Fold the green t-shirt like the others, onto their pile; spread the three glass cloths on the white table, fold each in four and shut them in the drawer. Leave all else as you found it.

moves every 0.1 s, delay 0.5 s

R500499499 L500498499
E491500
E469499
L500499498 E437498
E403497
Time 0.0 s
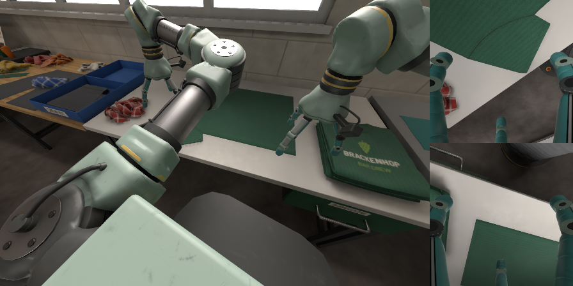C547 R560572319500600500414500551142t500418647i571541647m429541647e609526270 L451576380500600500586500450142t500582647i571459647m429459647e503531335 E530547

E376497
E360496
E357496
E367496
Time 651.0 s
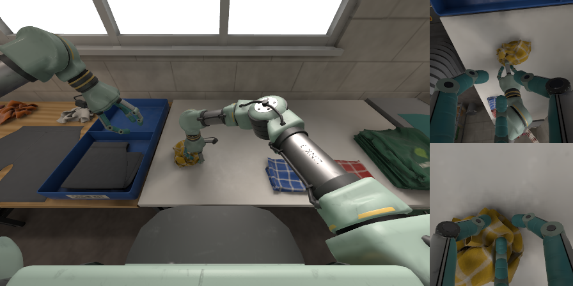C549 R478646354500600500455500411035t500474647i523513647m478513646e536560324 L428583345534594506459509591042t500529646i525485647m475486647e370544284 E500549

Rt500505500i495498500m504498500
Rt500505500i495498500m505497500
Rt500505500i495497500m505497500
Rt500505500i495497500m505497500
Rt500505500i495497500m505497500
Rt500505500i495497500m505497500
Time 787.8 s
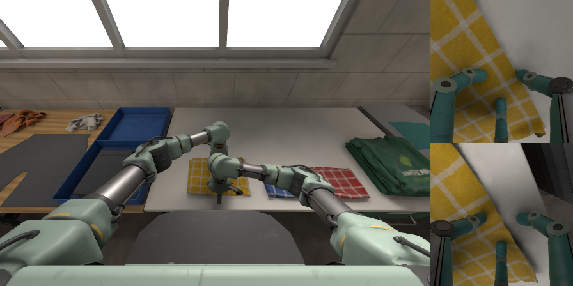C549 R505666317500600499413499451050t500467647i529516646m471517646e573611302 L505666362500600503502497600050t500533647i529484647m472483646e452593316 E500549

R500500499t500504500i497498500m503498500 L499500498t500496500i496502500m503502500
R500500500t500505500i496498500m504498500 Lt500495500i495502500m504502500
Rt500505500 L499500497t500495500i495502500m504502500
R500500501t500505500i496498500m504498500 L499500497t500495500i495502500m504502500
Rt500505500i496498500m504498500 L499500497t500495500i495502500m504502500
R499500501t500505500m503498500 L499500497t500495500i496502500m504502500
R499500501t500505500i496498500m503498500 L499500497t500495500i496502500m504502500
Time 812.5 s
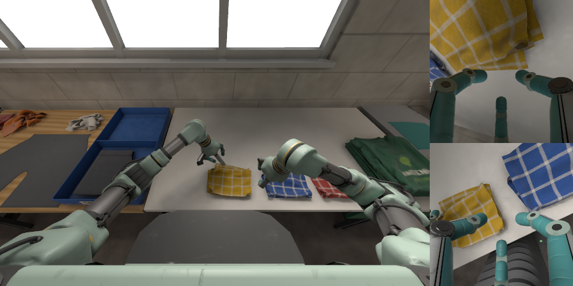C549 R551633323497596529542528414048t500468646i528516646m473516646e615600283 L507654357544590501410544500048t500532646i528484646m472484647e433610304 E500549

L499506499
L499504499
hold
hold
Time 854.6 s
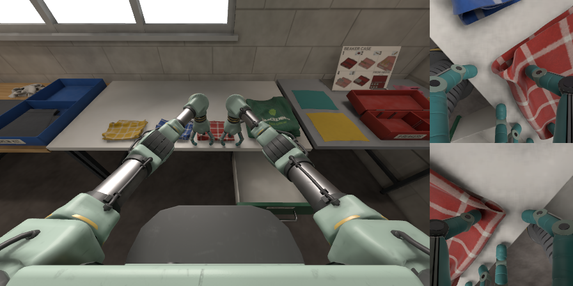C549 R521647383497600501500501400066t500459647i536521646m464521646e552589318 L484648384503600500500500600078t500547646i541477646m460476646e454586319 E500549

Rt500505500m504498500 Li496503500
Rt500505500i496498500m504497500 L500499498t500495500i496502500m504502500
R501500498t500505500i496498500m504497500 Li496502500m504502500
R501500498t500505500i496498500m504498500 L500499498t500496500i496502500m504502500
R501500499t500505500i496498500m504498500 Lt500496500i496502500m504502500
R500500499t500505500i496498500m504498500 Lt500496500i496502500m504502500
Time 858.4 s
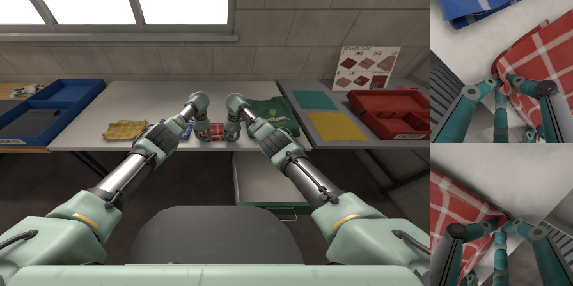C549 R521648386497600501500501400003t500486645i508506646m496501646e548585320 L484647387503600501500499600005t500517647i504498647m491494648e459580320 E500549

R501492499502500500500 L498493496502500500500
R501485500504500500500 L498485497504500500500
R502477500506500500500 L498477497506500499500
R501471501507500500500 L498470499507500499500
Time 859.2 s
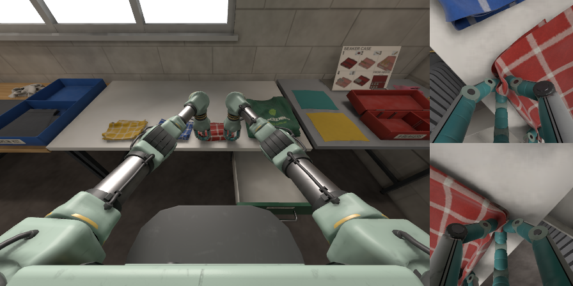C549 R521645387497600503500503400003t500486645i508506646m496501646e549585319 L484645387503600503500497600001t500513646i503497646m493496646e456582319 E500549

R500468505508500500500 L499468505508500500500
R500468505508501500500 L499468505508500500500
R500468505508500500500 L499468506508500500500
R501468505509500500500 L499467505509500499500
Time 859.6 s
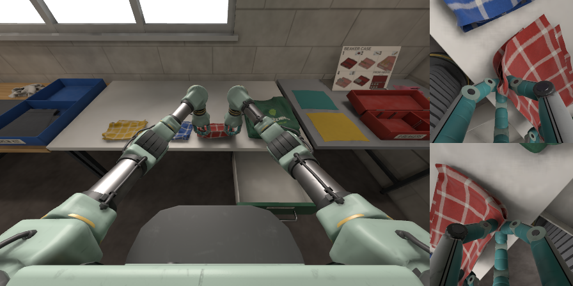C549 R521636388497599512500512401000t500486645i505503644m497502645e555587319 L484635388503599512500488599001t500513646i503497646m493496646e449586319 E500549

R501467504509500500500 L500467504509500500500m528516476
R501467501510500500500 L500467501510500500500
R502467497510500501500 L501467497510500499500
R504469492510500501500 L502469492510500499500
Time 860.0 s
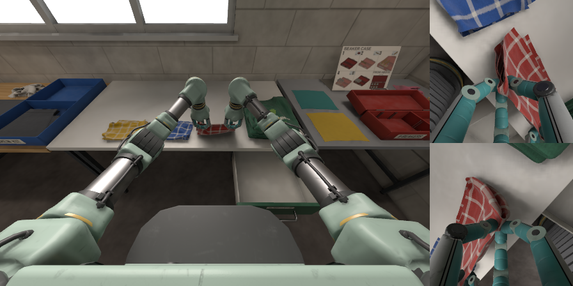C549 R521626391497598521500521402000t500486645i505503644m496501646e558585319 L483626390503598521500479598001t500514646i503497646m493496646e446585319 E500549

R506470488510500501500 L505470487510500499500
R506474485509500501500 L506475485509500499500
R506480485507500501500 L505480485507500499500
R505486487505501501500 L504486488505500499500
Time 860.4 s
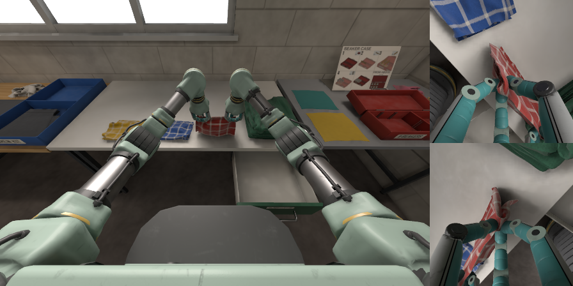C549 R521616393497595531500531405000t500486645i505503644m496501645e561583320 L483615392503595531500469595001t500514646i503497646m493496646e443583320 E500549

L502492492
hold
hold
hold
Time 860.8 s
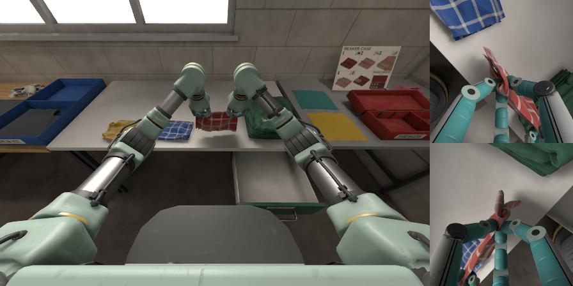C549 R523607390495591541499541409000t500486645i505503644m496501645e567584319 L485607390505591541499459591001t500514646i503497646m493496646e439584320 E500549

hold
hold
L500498499
L500498500
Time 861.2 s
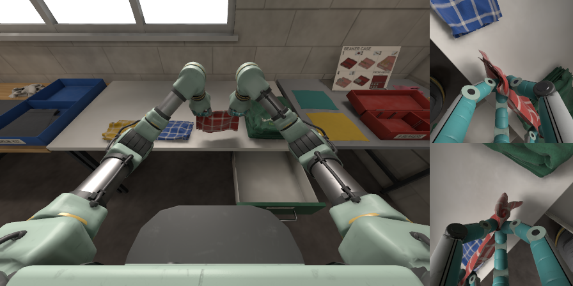C549 R524604388495590544498544410000t500486645i505503644m496501645e571584318 L486604388505590544499456590001t500514646i503497646m493496646e437584319 E500549

hold
hold
hold
hold
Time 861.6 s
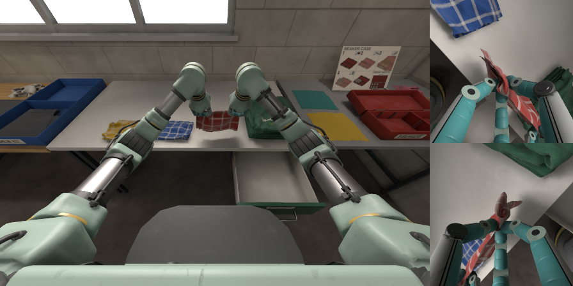C549 R524604388495590544498544410000t500486645i505503644m496501645e571584318 L486604388505590544499456590001t500514646i503497646m493496646e437584319 E500549

hold
hold
hold
R504498493 L503498492
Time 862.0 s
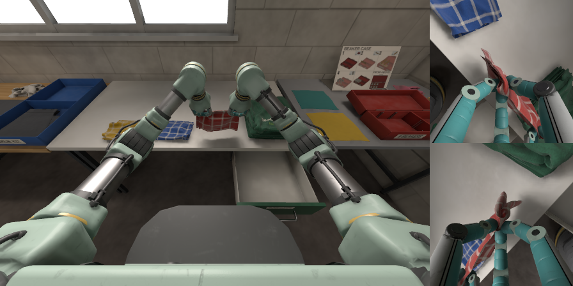C549 R524604388495590544498544410000t500486645i505503644m496501645e571584318 L486604388505590544499456590001t500514646i503497646m493496646e438584319 E500549

R508498486 L508498486
R516499477501500499500e519509492 L515499477501500500500
R522499470e527511488 L522499470
R527500467501500499500 L527500467501500499500
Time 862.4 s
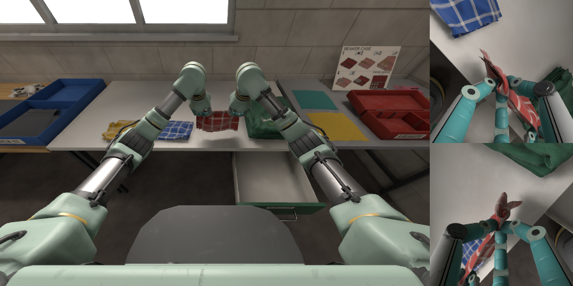C549 R524604388495590544498544410000t500486645i505503644m496501645e571584318 L486604388505590544499456590001t500514646i503497646m493496646e438584319 E500549

R530499467501500499500 L530500466501500499500
R532501469501500499500 L531500468501500499500e516507498
R533501471 L533500470
R535501473501500500500 L535501473501500499500
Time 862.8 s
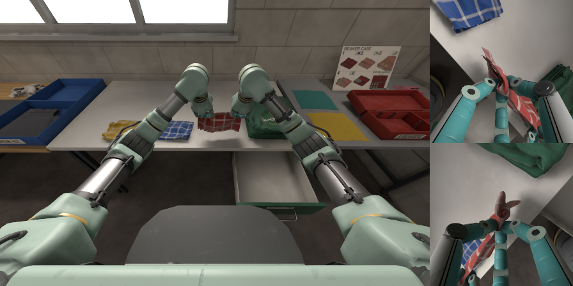C549 R528604382496589545499545411000t500486645i505503644m496501645e577586316 L490604383505589545499455590001t500514646i503497646m493496646e438586319 E500549

R537501475501500499500 L536501476502500499500
R538501479502500499500e532507477 L538502478
R539502481e530509475 L539502481502500499500
R540503484502500499500 L540503483502500499500
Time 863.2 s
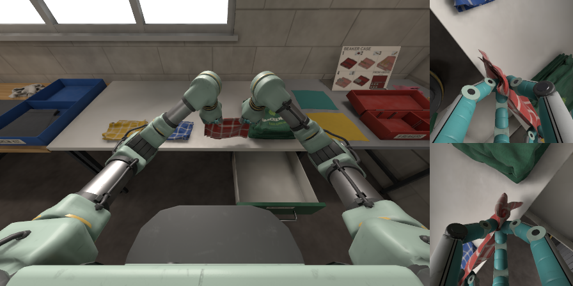C549 R538605373496589546499546411000t500486645i505503644m496501645e589588311 L500605373506589546499454589001t500514646i503497646m493496646e442588318 E500549

R540505485502501499500 L540504485502500499500e535505494
R541506487502501498500 L540505486502501499500e535507492
R541506488 L540506487502501499500
R541506489502500498500 L540506488503500499500
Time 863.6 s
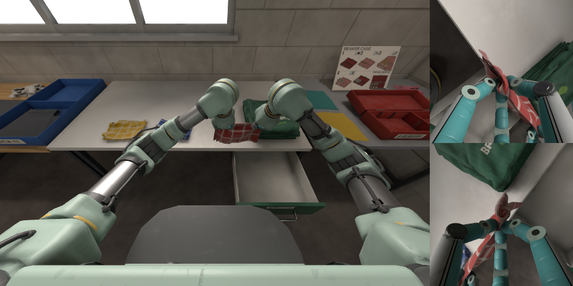C549 R548606366497588548499548412000t500486645i505503644m496501645e599589305 L510606367507588547498453588001t500514646i503497646m493496646e447588318 E500549

R541506489502500499500 L541507489503500498500
R541507490503501499500e520510468 L541507490503500498500
R541507491503501498500e519510468 L541507491503500498500
R541508494503501498500e516511469 L541507493503500499500
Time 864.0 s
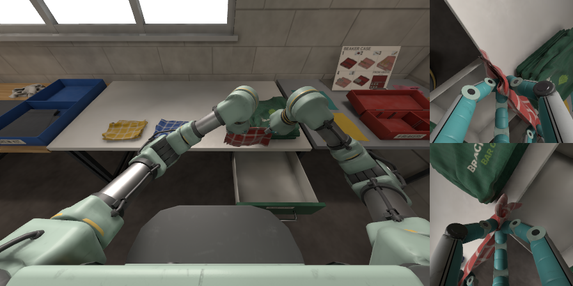C549 R562608362498587549499549413000t500486645i505503644m496501645e608592296 L524608362508587549498451587001t500514646i503497646m493496646e458589317 E500549

R540508496504500499500e514510470 L539508496504500499500
R534507499504500499500 L534507498504501499500
R527506501 L526506500504500499500
R516503501503500499500 L515503501
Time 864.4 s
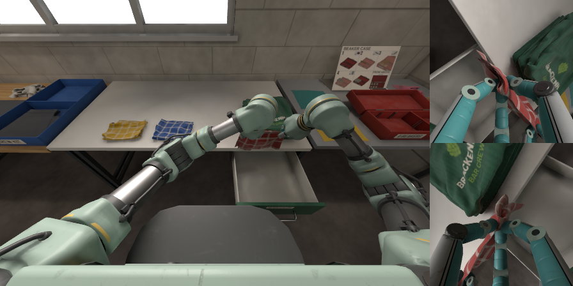C549 R575611359499586551499551414000t500486645i505503644m496501645e616594286 L537611360509585551497449586001t500514646i502497646m493496646e469590314 E500549

L506501500
hold
hold
hold
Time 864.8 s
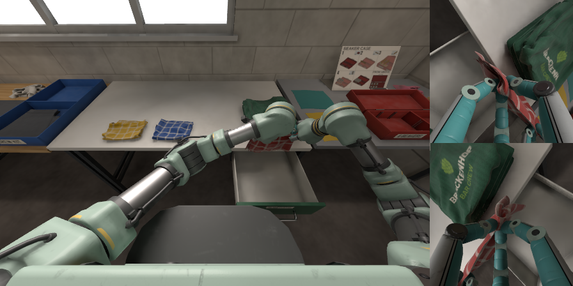C548 R588613359500584555500555416000t500486645i505503644m496501645e621597276 L550613359510584554497446584001t500514646i502497646m493496646e479588311 E500549

hold
hold
hold
R498498500
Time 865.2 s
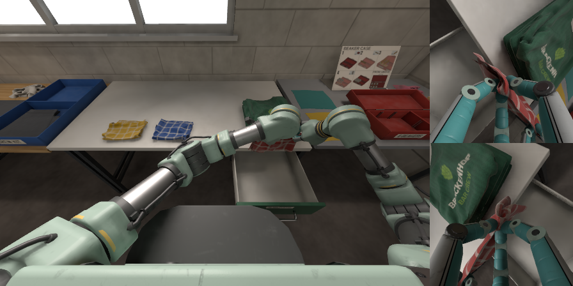C549 R591614359500583556500556417000t500486645i505503644m496501645e623598273 L553614359510583556497444583001t500514646i502497646m493496646e482587310 E500549

hold
hold
hold
hold
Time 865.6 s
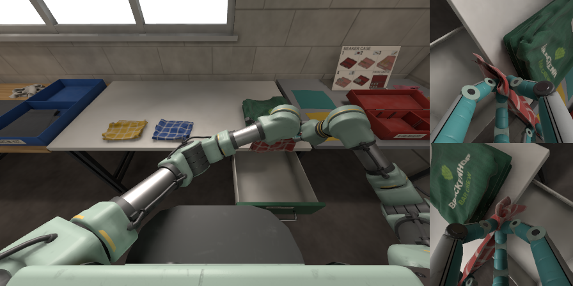C549 R591614359500583556500556417000t500486645i505503644m496501645e623598273 L553614359510583556497444583001t500514646i502497646m493496646e482587310 E500549

R499500498 L498501498
R499506498e498510501 L498507498e501507500
R499515499e498519501 L498516499e501517500
R499525499e498528501 L498525499e501525500
R499532499e498532500 L498531499e500530499
R499532499e498532500 L499531499e500529500
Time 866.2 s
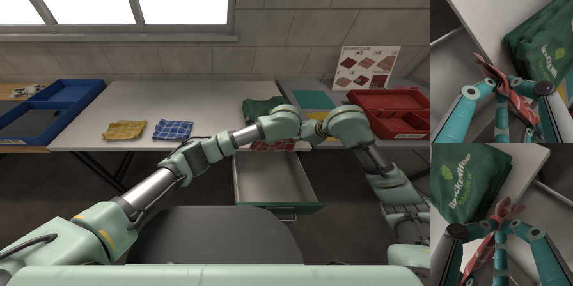C549 R590614360500583556500556417000t500486645i505503644m496501645e622598273 L553614359510583556497444583001t500514646i502497646m493496646e482587310 E500549

R499530499e498531500 L499529499e501529500
R499528499500500500500e498530501 L499528499e501528500
R499526499e499529501 L499526499e501527500
R499521499e499526503 L499521498e502525501
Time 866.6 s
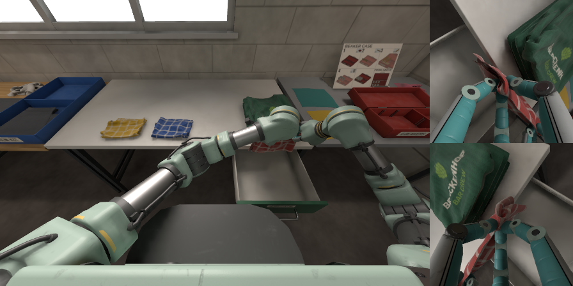C548 R591615360500583556500556417000t500486645i505503644m496501645e622599273 L553616359510583555497445583001t500514646i502497646m493496646e482588310 E500549

R499512499e500519504 L499513498e502517501
Le502509501
hold
hold
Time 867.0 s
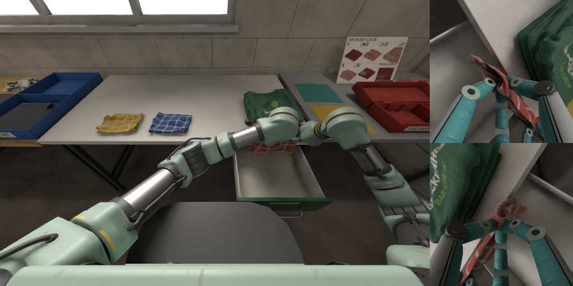C549 R590616360500583556500556417000t500486645i505503644m496501645e622599272 L553616360510583556497444583001t500514646i502497646m493496646e482588310 E500549

hold
hold
L498499499
R499502499 L498501499
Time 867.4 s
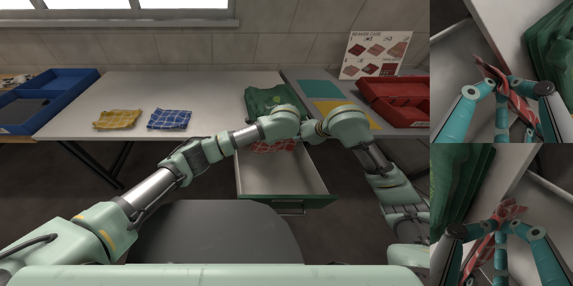C549 R590614359500583556500556417000t500486645i505503644m496501645e622598273 L553614359510583556497444583001t500514646i502497646m493496646e482587310 E500549

R499506500 L498505500501500500500
R499512501 L498512501
R500519502 L498519503
R500524503501500500500 L498524504501500500500
R500526504 L498526504
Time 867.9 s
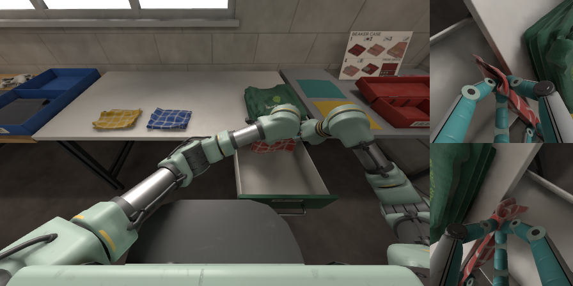C549 R590614360500583556500556417000t500486645i505503644m496501645e622598273 L553614359510583556497444583001t500514646i502497646m493496646e482587310 E500549

R500525504e489519493 L498525504502501500500
R500520503 L498521503
R500514502501500500500 L498514502
R500507500
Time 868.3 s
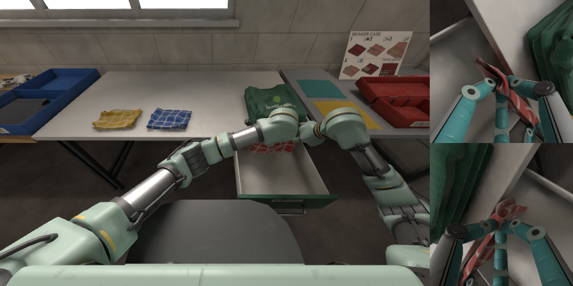C548 R590618360500583556500556417000t500486645i505503644m496501645e621600272 L553618360510582556497444583001t500514646i502497646m493496646e481589310 E500549

hold
hold
hold
hold
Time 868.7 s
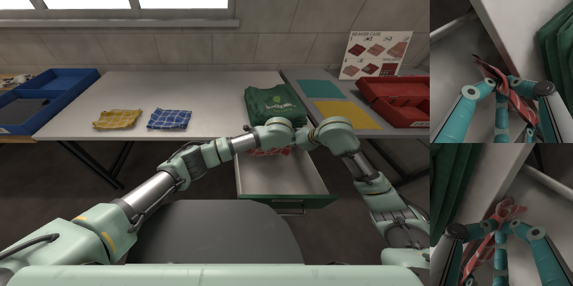C549 R591626362500582557500557418000t500486645i505503644m496501645e618605270 L553626362510581557497443582001t500514646i502497646m493497646e480591309 E500549

R499503499 L498503499
R499508498 L499508498
R499515496 L499515496499499500500
R500519494499500500500 L499519493
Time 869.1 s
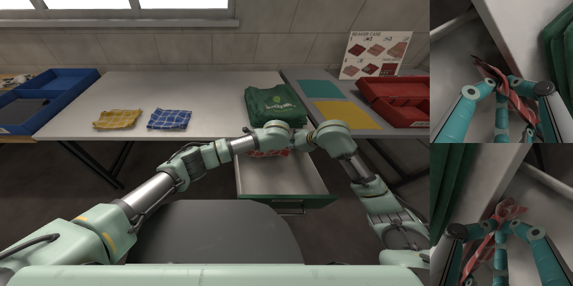C548 R591628362500582557500557418000t500486645i505503644m496501645e618607269 L553628362510581557498442582001t500514646i502497646m493497646e480592309 E500549

R500519488498500500500 L499519487498500500500
R499517483497500500500e500507487 L498518482498500500500
R499515478497500500500e501506484 L498516478497500500500
R499514477497501500500 L498515477497500500500
R500515477496501500500 L499515477496500500500
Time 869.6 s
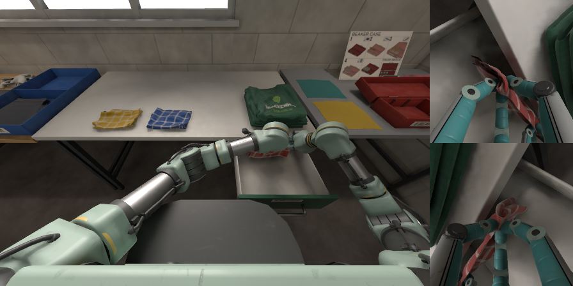C549 R591632362500582557500557418000t500486645i505503644m496501645e617609267 L553632362510582557497443582001t500514646i502497646m493497646e480594308 E500549

R500516478496500500500 L499516478495500500500
R500517479494500500500 L499517479494500500500
R499518480494500500500 L498518480494500500500
R499518480493500500500 L498518480494501500500
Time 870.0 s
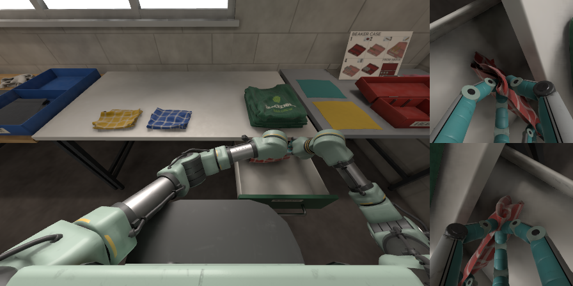C549 R591638357500584555500555416000t500486645i505503644m496501645e618610264 L552637357510583555497445583001t500514646i502497646m493497646e479597306 E500549

R499519480493500500500 L498519480493501500500
R500519481491500500500 L499519481492501500500
R500519482490500500500e499502499 L499519481490500500500
R500519482488500500500e498502503 L499519482488500501500
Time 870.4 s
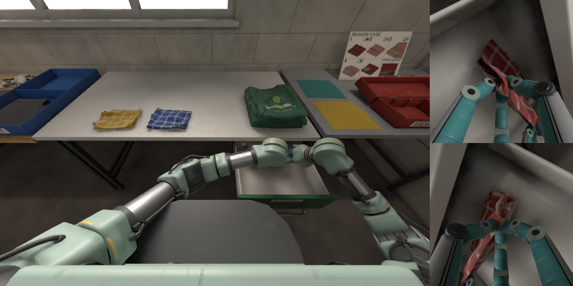C548 R591643350500586551500551414000t500486645i505503644m496501645e619611258 L553643350510585551497449586001t500514646i502497646m493497646e479601304 E500549

R499519483487500500500 L499518483487500501500
R499515485488500499500 L499516485488500501500
R499511489490500499500 L499512488490500501500e505496500
R499506493 L499506492493500501500e503494502
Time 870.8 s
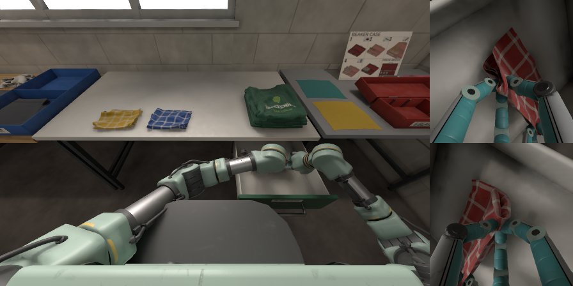C548 R591650344500590544500544410000t500486645i505503644m496501645e620611256 L552650344510589544498456590001t500513646i502497646m493497646e478605302 E500549

R499502496496500500500
hold
hold
hold
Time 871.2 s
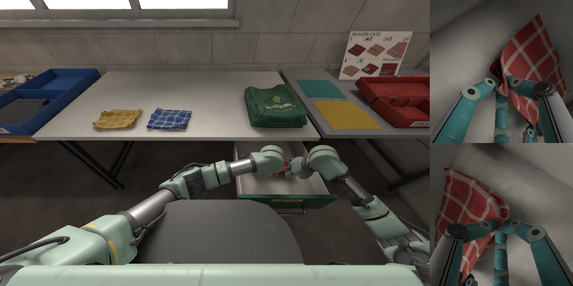C548 R591657338500595531500531405000t500486645i505503644m496501646e620611257 L552656339509594532499468595001t500513646i502497646m493496646e480606300 E500549

hold
hold
hold
R500498498t500521488i475486479m527485476 L499499498t500477486i473517474m527515477
